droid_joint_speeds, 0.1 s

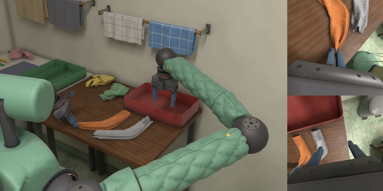R joints 102 35 -87 101 -79 98 -113, 760 -81 171, 0 0 -100, 0 -100 0, 80. L joints 113 82 -117 138 89 -50 0, 563 284 16, 32 -48 -82, -83 -56 0, 7. Torso joints 456. Camera -357 -710 903, 73 48 -48, 56 -83 2

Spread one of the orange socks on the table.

[0.00, 0.00, 0.00, 0.00, 0.00, 0.00, 0.00, 0.27, 0.04, -0.05, 0.03, -0.01, 0.02, -0.11, 0.05, 0.95, 0.001]
